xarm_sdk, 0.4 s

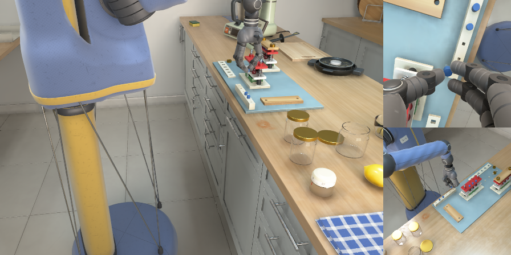R 602 -121 1056, 1 -1 -100, -100 9 -1, 5, tips 0 -15 176, 15 14 178, -15 12 177. Base. Camera -206 -1273 1518, 37 79 -48, 91 -42 0
arm.set_servo_cartesian([601.8, -120.8, 1055.8, -179.5, -0.3, -95.2])
arm.set_gripper_position(30)
arm.move_thumb(0.0, -15.0, 175.9)
arm.move_index(15.2, 13.9, 178.2)
arm.move_middle(-15.2, 11.8, 176.9)
base.move(0.0, 0.0, 0.0)

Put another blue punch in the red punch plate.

arm.set_servo_cartesian([675.0, -56.4, 1097.0, -179.9, -0.3, -75.1])
arm.set_gripper_position(0)
arm.move_thumb(0.0, -12.5, 175.1)
arm.move_index(15.2, 10.3, 176.6)
arm.move_middle(-15.2, 10.8, 176.3)
base.move(0.0, -0.1, -0.1)
